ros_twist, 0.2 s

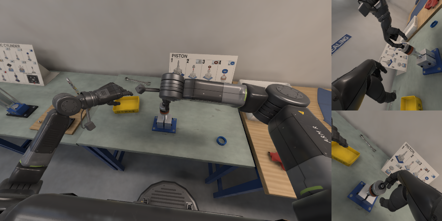R 458 39 206, 0 0 -100, 100 5 0, 35, tips 15 22 124, 23 74 126, 7 71 125, -10 40 66, -21 39 60. L 462 245 221, 59 -16 -79, -40 79 -46, 43, tips 15 -7 125, 15 -86 126, 6 -44 74, -10 -40 66, -22 -39 60. Base. Head 6 50. Camera 75 8 641, 62 6 -78, 10 -100 0

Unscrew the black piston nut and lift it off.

right_twist: {linear: {x: 0.075, y: 0.126, z: -0.001}, angular: {x: 0.00, y: 0.00, z: 0.00}}
right_gripper: {position: 0.034}
right_thumb: {thumb_x: 0.000, thumb_y: 0.000, thumb_z: 0.000}
right_index: {index_x: 0.000, index_y: 0.000, index_z: 0.000}
right_middle: {middle_x: 0.000, middle_y: 0.000, middle_z: 0.000}
right_ring: {ring_x: 0.000, ring_y: 0.000, ring_z: 0.000}
right_little: {little_x: 0.000, little_y: 0.000, little_z: 0.000}
left_twist: {linear: {x: 0.002, y: 0.000, z: -0.001}, angular: {x: 0.00, y: 0.00, z: 0.00}}
left_gripper: {position: 0.043}
left_thumb: {thumb_x: 0.000, thumb_y: 0.000, thumb_z: 0.000}
left_index: {index_x: 0.000, index_y: 0.000, index_z: 0.000}
left_middle: {middle_x: 0.000, middle_y: 0.000, middle_z: 0.000}
left_ring: {ring_x: 0.000, ring_y: 0.000, ring_z: 0.000}
left_little: {little_x: 0.000, little_y: 0.000, little_z: 0.000}
cmd_vel: {linear: {x: 0.000, y: 0.000}, angular: {z: 0.00}}
head: {pan: 0.00, tilt: 0.00}
